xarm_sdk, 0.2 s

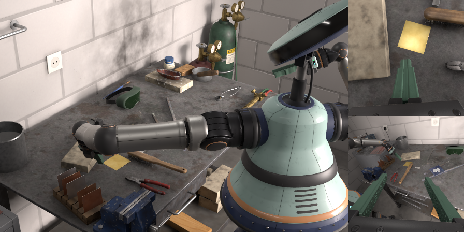R 390 -91 398, 17 91 -38, 90 -30 -32, 80. L 425 545 54, 42 -25 -87, -46 -89 3, 0. Camera -1057 577 1107, 85 -18 -50, -18 -98 3
right.set_servo_cartesian([389.6, -90.8, 397.7, -140.3, -60.2, 35.6])
right.set_gripper_position(850)
left.set_servo_cartesian([424.8, 545.4, 54.3, 178.0, -29.4, -26.4])
left.set_gripper_position(0)

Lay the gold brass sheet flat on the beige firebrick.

right.set_servo_cartesian([389.6, -90.9, 397.6, -140.3, -60.2, 35.6])
left.set_servo_cartesian([442.2, 526.1, 42.4, 179.1, -28.2, -36.0])
